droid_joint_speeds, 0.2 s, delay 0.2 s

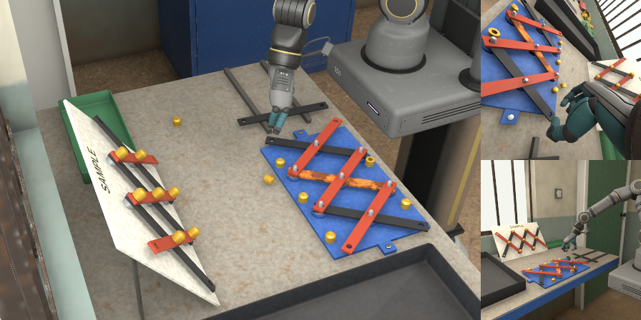R joints 44 28 71 118 -29 27 -18, 441 168 57, 3 -18 -98, 54 83 -13, 14, tips 14 20 91, 14 58 91, 5 37 62. Torso joints 477. Base. Camera 907 1035 830, -31 -68 -66, -92 40 2

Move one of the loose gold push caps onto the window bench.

[-1.22, 0.23, -0.81, -0.59, -0.74, 0.52, 1.37, 0.83, 0.000, 0.000, 0.000, 0.000, 0.000, 0.000, 0.000, 0.000, 0.000, -0.002, 0.000, 0.000, 0.00]
